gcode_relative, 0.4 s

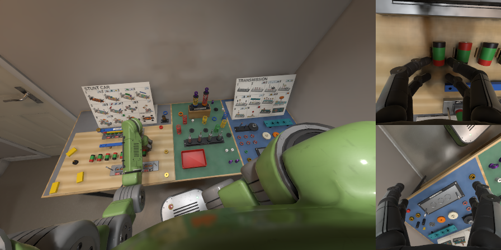R 112 -566 178, 0 0 -100, 68 73 0, 126, tips 18 -74 147, 18 74 147, -18 74 147, -18 -74 147. L 488 155 27, 1 5 -100, 18 98 5, 29, tips 18 22 147, 18 -22 147, -18 -22 146, -18 22 147. Base. Camera 99 -22 791, 52 -16 -84, -29 -96 0

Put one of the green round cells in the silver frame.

T2 G91 G1 X0.0 Y0.0 Z0.0 A0.0 B0.0 C0.0 S14.8
T2 M100 (thumb) 0.0 -7.0 -0.2
T2 M100 (index) 0.0 8.8 -0.3
T2 M100 (middle) 0.0 5.7 -0.8
T2 M100 (ring) 0.0 -8.2 -0.2
